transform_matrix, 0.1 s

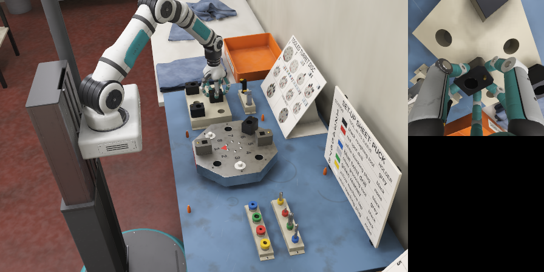R 497 419 90, -1 -1 -100, -1 100 -1, 42, tips 0 -32 147, 36 -11 146, 14 24 145, -14 24 146, -37 -12 146. Base. Camera 278 -1207 1192, 7 77 -64, 99 -14 -6
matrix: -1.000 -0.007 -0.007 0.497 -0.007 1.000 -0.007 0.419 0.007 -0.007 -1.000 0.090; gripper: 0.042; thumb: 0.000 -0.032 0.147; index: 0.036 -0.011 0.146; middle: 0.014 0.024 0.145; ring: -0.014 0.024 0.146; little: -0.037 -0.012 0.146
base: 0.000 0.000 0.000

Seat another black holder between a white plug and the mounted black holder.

matrix: -1.000 -0.006 -0.005 0.498 -0.006 1.000 -0.003 0.419 0.005 -0.003 -1.000 0.117; gripper: 0.027; thumb: 0.000 -0.009 0.136; index: 0.008 -0.004 0.133; middle: 0.005 -0.001 0.131; ring: -0.004 -0.002 0.131; little: -0.008 -0.004 0.133
